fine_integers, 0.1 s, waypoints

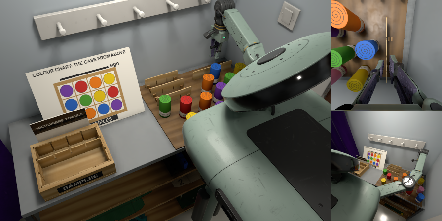R 760 -346 924, 0 0 -100, 100 0 0, 14. Base. Camera -128 406 1709, 60 -32 -73, -45 -89 2
76048,-34578,92433,22199,22218,71,1402,0,0,0

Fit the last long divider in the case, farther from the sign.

75973,-34623,89821,22208,22225,65,1400,43,28,-3
